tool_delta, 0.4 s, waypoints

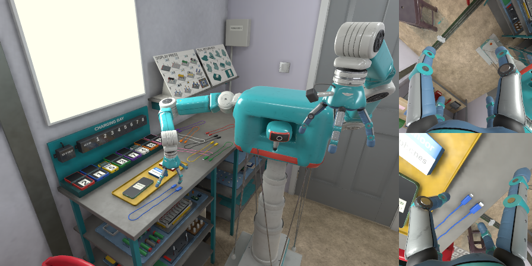R -139 686 963, 1 100 0, 74 0 -67, 76, tips 0 -45 123, 95 0 110, 0 44 123, -95 0 110. L 319 256 523, -1 100 0, -87 -1 50, 126, tips 0 73 123, 73 0 123, 0 -73 123, -73 0 123. Base. Camera 741, -1 42 91, 100 2 0

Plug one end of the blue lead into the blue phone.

R504484514514500511501t500500500i502500498m500500500r498500498 L500500500500500500500m500500500 B500500500
